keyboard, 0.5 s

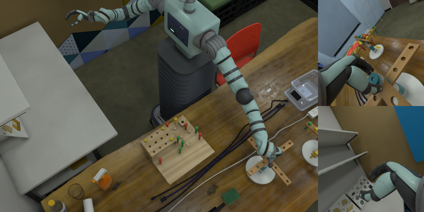R -550 1229 1282, -81 23 -55, -59 -15 80, 42, tips 13 12 104, 18 67 105, 3 67 105. L 577 1560 573, 0 100 -1, -93 0 -37, 39, tips 12 -13 105, 17 -65 105, 3 -65 106. Base. Camera 1809, -2 87 50, 100 3 0

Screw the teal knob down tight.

L> a1 r1 w1 q3
